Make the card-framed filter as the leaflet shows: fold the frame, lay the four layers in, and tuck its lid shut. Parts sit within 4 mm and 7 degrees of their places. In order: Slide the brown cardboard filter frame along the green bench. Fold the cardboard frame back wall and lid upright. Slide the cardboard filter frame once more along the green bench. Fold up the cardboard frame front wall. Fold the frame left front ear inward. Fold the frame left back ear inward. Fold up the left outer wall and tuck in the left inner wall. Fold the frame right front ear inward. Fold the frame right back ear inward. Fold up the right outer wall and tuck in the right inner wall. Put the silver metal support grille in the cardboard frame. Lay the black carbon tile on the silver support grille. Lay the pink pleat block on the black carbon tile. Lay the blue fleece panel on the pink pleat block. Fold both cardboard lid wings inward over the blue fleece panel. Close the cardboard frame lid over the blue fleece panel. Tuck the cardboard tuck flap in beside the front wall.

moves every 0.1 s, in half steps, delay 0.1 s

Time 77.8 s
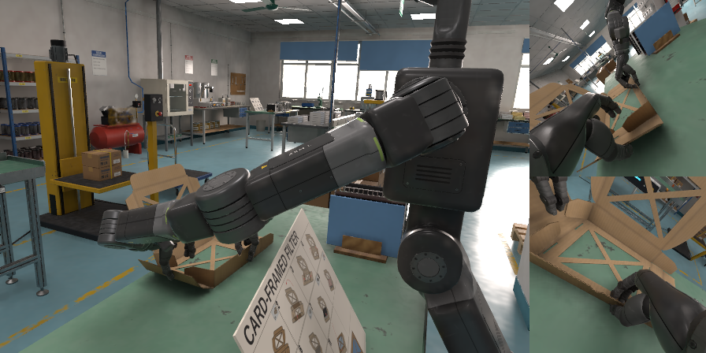C513 R492622504509598483414516549000t515538624i526548623m506550622r490543556l478542551e561543554 L452607466517593531457536417060t516491624i523416626m506416625r490460566l479461560e488545391

L526466550490500506500t499497500
L526474552488500506500
L526480552488500506500
L526488550490500504500
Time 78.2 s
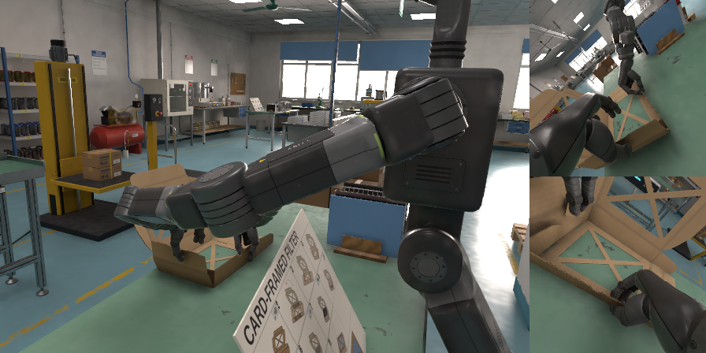C513 R492622504509598483414516549000t515538624i526548623m506550622r490543556l478542551e561543554 L456601474514596526456530415059t515490624i523416626m506416625r490460566l479461560e487543391

L526494548494500504500
L524506546e500498526
L522514540
L518524534504500498500t500497501
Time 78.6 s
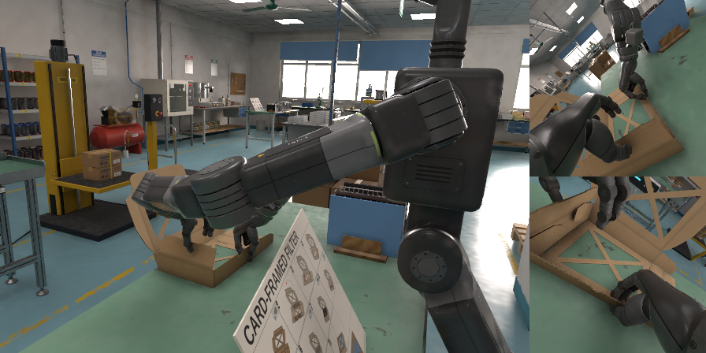C513 R492622504509598483414516548000t515538624i526548623m506550622r490543556l478542551e561543554 L461601483512597521455524414061t515492624i523416626m506416625r490460566l479461560e486541395

L514530526506500498500
L512534518t500494501
L508526512t500493500
L498496496498500500500t500494500
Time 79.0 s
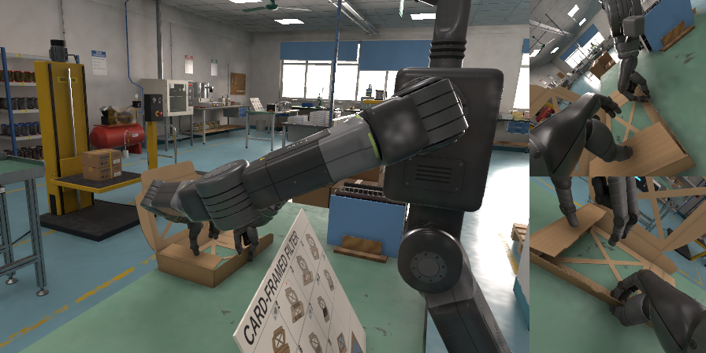C513 R492622504509598483414516548000t515538624i526548623m506550622r490543556l478542551e561543554 L464605489513596523455526414062t515493625i523416626m506416625r490460566l479461560e488544400

L488462478494500502500
L474442452490500504500
L464448434488500506500t500500499e480454450
L452466416488500506500t500501499e486462450
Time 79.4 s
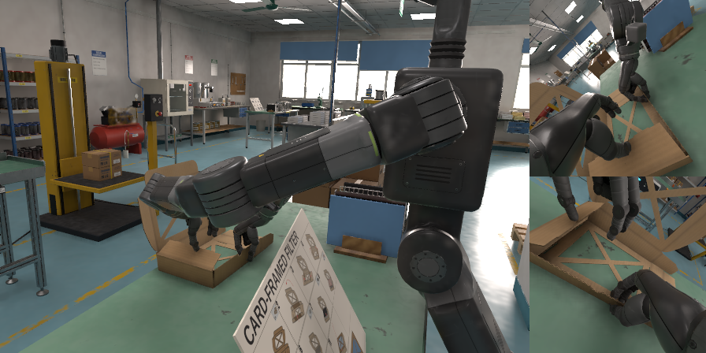C513 R492622504509598483414516548000t515538624i526548623m506550622r490543556l478542551e561543554 L462601486511597520455523414056t515487625i523416626m506416625r490460566l479461560e486541396

L446484408490500506500t500503500e490474456
L442500404490500504500e498484462
L442504404490502504500e500484468
L444508402490502506500e498486472
